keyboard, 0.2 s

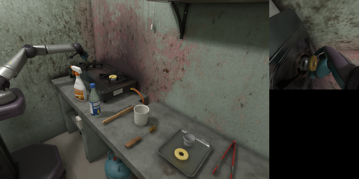R -459 462 1449, 50 81 31, -54 0 84, 40, tips 16 11 124, 15 86 126, 6 45 62, -10 43 56, -22 42 51. Base. Camera 636, 1 47 88, 100 -3 0

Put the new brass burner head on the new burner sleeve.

> d3 f4 w2 x15
